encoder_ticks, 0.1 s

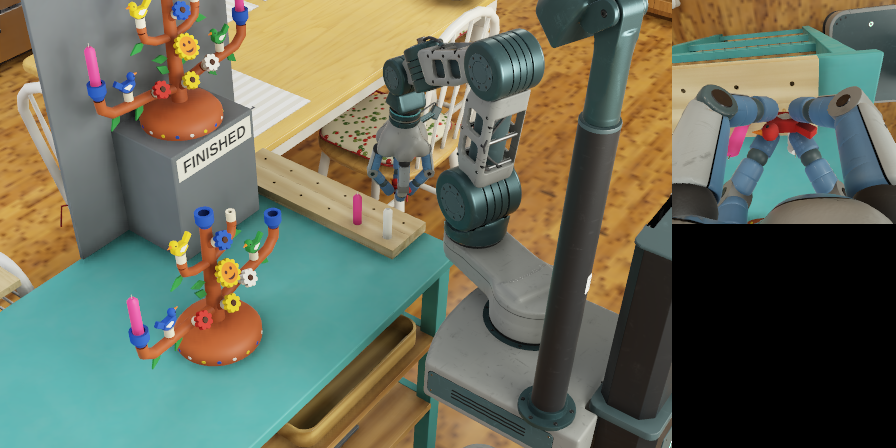R joints 22 0 -14 139 -1 53 -150, 432 -145 952, 3 0 -100, -63 77 -2, 22, tips 0 -20 156, 19 0 157, 0 20 156, -20 0 156. Torso joints 574. Base. Camera -417 1143 2072, 49 -62 -62, -79 -61 -1
2302,2043,1886,3634,2034,2652,340,22,0,-20,156,19,0,157,0,20,156,-20,0,156,574,0,0,2048

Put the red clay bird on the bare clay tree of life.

2269,2071,1822,3577,1989,2738,466,7,0,-13,153,5,0,150,0,7,150,-7,0,150,574,0,0,2048
